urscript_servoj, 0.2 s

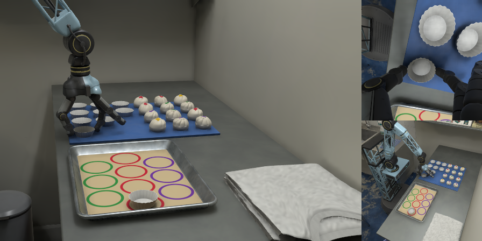R joints -11 7 0 138 0 33 -4, 468 77 35, 3 1 -100, 97 25 3, 67, tips 0 -47 176, 30 122 159, 0 43 178, -30 121 160. Torso joints 383. Base. Camera 367 -1397 523, 26 92 -30, 96 -27 3
servoj([-0.1848, 0.1239, 0.0000, 2.4022, 0.0060, 0.5828, -0.0758])
rq_move(143)
set_thumb([0.000, -0.047, 0.176])
set_index([0.030, 0.122, 0.159])
set_middle([0.000, 0.043, 0.178])
set_ring([-0.030, 0.121, 0.160])
set_torso([0.383])
set_base([0.000, 0.000, 0.0000])

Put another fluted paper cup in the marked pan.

rq_move(153)
set_thumb([0.000, -0.045, 0.176])
set_index([0.030, 0.124, 0.158])
set_middle([0.000, 0.042, 0.178])
set_ring([-0.030, 0.125, 0.157])
set_base([0.000, 0.000, -0.0002])
